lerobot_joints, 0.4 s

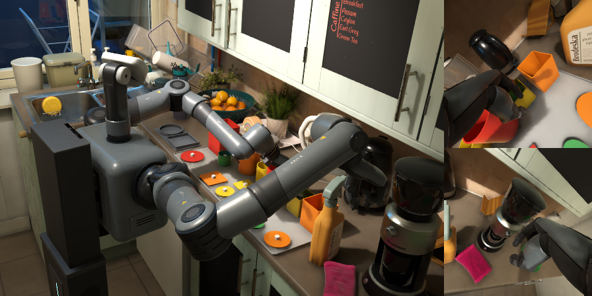R joints 102 132 -80 99 -89 82 -158, 402 -551 1215, 0 0 -100, 82 -57 0, 8, tips 17 29 123, 25 63 125, 6 44 75, -13 41 66. L joints 98 27 -86 100 60 -65 80, 542 -179 1012, 1 -1 -100, -91 41 -1, 8, tips 16 -29 124, 25 -64 125, 6 -44 74, -13 -40 66. Torso joints 635. Base. Camera -444 -1088 1826, 55 70 -45, 80 -60 4
{"right_j1.pos": 102.4, "right_j2.pos": 132.4, "right_j3.pos": -80.1, "right_j4.pos": 98.7, "right_j5.pos": -88.5, "right_j6.pos": 81.6, "right_j7.pos": -157.6, "right_grip.pos": 8, "right_thumb_x.pos": 17.1, "right_thumb_y.pos": 29.2, "right_thumb_z.pos": 123.3, "right_index_x.pos": 25.0, "right_index_y.pos": 63.3, "right_index_z.pos": 124.6, "right_middle_x.pos": 5.6, "right_middle_y.pos": 43.5, "right_middle_z.pos": 74.6, "right_ring_x.pos": -13.2, "right_ring_y.pos": 40.7, "right_ring_z.pos": 66.4, "left_j1.pos": 97.6, "left_j2.pos": 26.7, "left_j3.pos": -86.4, "left_j4.pos": 99.6, "left_j5.pos": 60.0, "left_j6.pos": -64.9, "left_j7.pos": 79.9, "left_grip.pos": 9, "left_thumb_x.pos": 16.2, "left_thumb_y.pos": -29.0, "left_thumb_z.pos": 124.1, "left_index_x.pos": 25.0, "left_index_y.pos": -63.7, "left_index_z.pos": 125.3, "left_middle_x.pos": 5.6, "left_middle_y.pos": -43.6, "left_middle_z.pos": 74.5, "left_ring_x.pos": -13.1, "left_ring_y.pos": -40.4, "left_ring_z.pos": 66.4, "t1.pos": 634.8, "forward.pos": 0.0, "left.pos": 0.0, "turn_left.pos": 0.0}

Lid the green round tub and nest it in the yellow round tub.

{"right_j1.pos": 102.3, "right_j2.pos": 132.5, "right_j3.pos": -80.1, "right_j4.pos": 98.8, "right_j5.pos": -88.5, "right_j6.pos": 81.5, "right_j7.pos": -157.6, "right_grip.pos": 8, "right_thumb_x.pos": 17.2, "right_thumb_y.pos": 29.1, "right_thumb_z.pos": 123.3, "right_index_x.pos": 24.9, "right_index_y.pos": 63.0, "right_index_z.pos": 124.6, "right_middle_x.pos": 5.6, "right_middle_y.pos": 44.1, "right_middle_z.pos": 74.1, "right_ring_x.pos": -13.2, "right_ring_y.pos": 40.7, "right_ring_z.pos": 65.8, "left_j1.pos": 94.6, "left_j2.pos": 32.2, "left_j3.pos": -88.1, "left_j4.pos": 115.5, "left_j5.pos": 54.3, "left_j6.pos": -61.7, "left_j7.pos": 78.9, "left_grip.pos": 9, "left_thumb_x.pos": 16.3, "left_thumb_y.pos": -29.0, "left_thumb_z.pos": 124.1, "left_index_x.pos": 24.8, "left_index_y.pos": -63.8, "left_index_z.pos": 125.2, "left_middle_x.pos": 5.6, "left_middle_y.pos": -43.7, "left_middle_z.pos": 73.9, "left_ring_x.pos": -13.3, "left_ring_y.pos": -40.5, "left_ring_z.pos": 65.9, "t1.pos": 635.3, "forward.pos": 0.0, "left.pos": 0.0, "turn_left.pos": 0.0}
